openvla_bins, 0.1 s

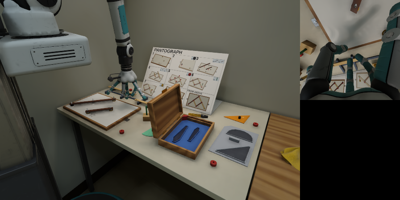R -123 -28 1001, 2 90 43, 33 -41 85, 30, tips 0 -23 147, 112 -36 130, 14 19 146, -13 19 147, -113 -36 130. Base. Camera 1266, -2 -90 -43

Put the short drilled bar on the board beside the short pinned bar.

144 126 134 128 142 134 49 128 128 128 128 128 128 128 128 128 128 128 128 128 128 128 128 128 128
